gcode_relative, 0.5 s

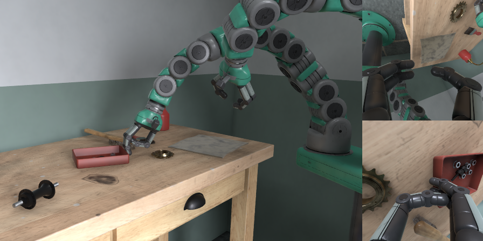R 810 -297 19, 42 0 -91, 91 -1 42, 0, tips 0 28 105, 12 21 146, -12 21 146. L 577 -96 209, -26 -52 -81, 50 -79 35, 29, tips 0 24 129, 12 -22 131, -12 -23 131. Camera 1131 804 357, -39 -90 -20, -92 40 2

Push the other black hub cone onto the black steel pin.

T1 G91 G1 X56.2 Y-0.3 Z-1.0 A0.1 B-1.5 C0.0 S0.0
T1 M100 (index) 0.0 1.2 0.1
T1 M100 (middle) 0.0 -0.2 0.9
T2 G91 G1 X0.0 Y-0.1 Z0.0 A0.0 B0.0 C0.0 S29.5
